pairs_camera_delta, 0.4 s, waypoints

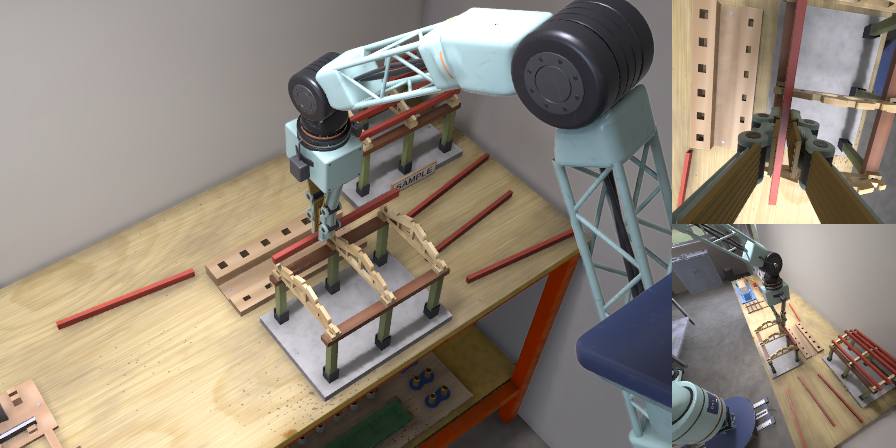R -24 5 1531, -1 65 76, 60 61 -52, 8. Base. Camera 1379, 3 -66 -75

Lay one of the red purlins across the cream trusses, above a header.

position x=-2 y=+9 z=+9 rotation rx=-0.4 ry=-0.5 rz=+0.5 grip=-8 | base forward=+0 left=+0 turn_left=+0.0
